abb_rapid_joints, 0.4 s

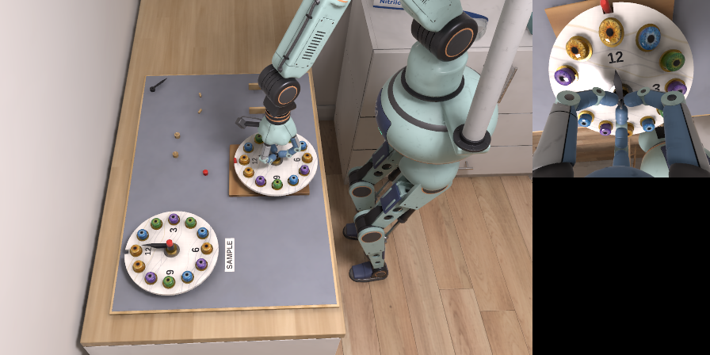R joints -24 31 114 -5 30 157, 405 186 71, 1 0 -100, -62 -78 0, 10, tips 0 -13 133, 11 7 132, -10 7 132. Torso joints 309. Base. Camera 469 1031 1126, -3 -59 -81, -100 4 0
MoveAbsJ [-24.2,30.5,114.1,-4.7,30.3,156.6], vmax, fine, tool0;
g_MoveTo 9.7;
Set_thumb [0.0,-13.4,132.7];
Set_index [10.9,6.9,132.3];
Set_middle [-10.3,6.5,131.8];
Set_torso [308.9];
Set_base [0.0,0.0,0.0];

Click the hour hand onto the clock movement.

MoveAbsJ [-24.2,31.0,114.1,-4.9,29.8,157.0], vmax, fine, tool0;
g_MoveTo 11.0;
Set_thumb [0.0,-15.4,132.7];
Set_index [13.0,7.9,132.2];
Set_middle [-12.3,7.6,131.9];
Set_base [0.1,0.0,0.0];
